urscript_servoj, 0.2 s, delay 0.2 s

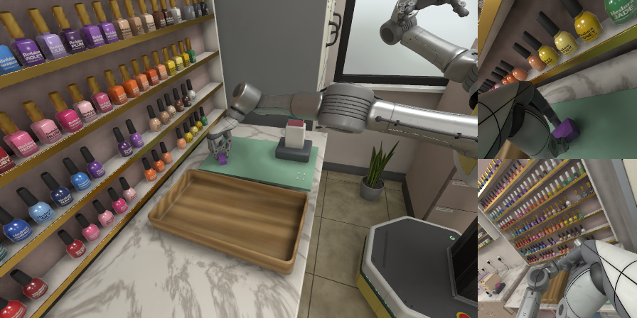R joints 94 56 -16 123 -85 75 -63, 332 14 437, -17 90 -40, 98 18 -1, 104, tips 9 -10 133, 25 112 135, 7 113 135, -11 113 131. L joints 98 37 -109 57 78 -77 86, 850 311 37, -12 17 -98, -69 -72 -4, 8, tips 16 -34 134, 16 -68 135, 7 -47 75, -11 -43 67. Torso joints 502. Base. Camera 411 856 534, 44 -67 -60, -86 -50 -9
servoj([1.6345, 0.9829, -0.2778, 2.1505, -1.4919, 1.3011, -1.0933]) # right
rq_move(0) # right
set_thumb([0.009, -0.010, 0.133]) # right
set_index([0.025, 0.112, 0.135]) # right
set_middle([0.007, 0.113, 0.135]) # right
set_ring([-0.011, 0.113, 0.131]) # right
servoj([1.7149, 0.6489, -1.8953, 1.0004, 1.3530, -1.3500, 1.4926]) # left
rq_move(236) # left
set_thumb([0.016, -0.034, 0.134]) # left
set_index([0.016, -0.068, 0.135]) # left
set_middle([0.007, -0.047, 0.075]) # left
set_ring([-0.011, -0.043, 0.067]) # left
set_torso([0.502])
set_base([0.000, 0.000, 0.0000])

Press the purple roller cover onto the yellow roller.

servoj([1.6335, 0.9834, -0.2773, 2.1535, -1.4926, 1.3006, -1.0914]) # right
servoj([1.8140, 0.8333, -1.8678, 1.3596, 1.2828, -1.3047, 1.4509]) # left
rq_move(255) # left
set_thumb([0.020, -0.071, 0.117]) # left
set_index([0.024, -0.032, 0.117]) # left
set_middle([0.007, -0.047, 0.070]) # left
set_ring([-0.011, -0.045, 0.062]) # left
set_torso([0.503])
set_base([0.000, 0.000, -0.0001])
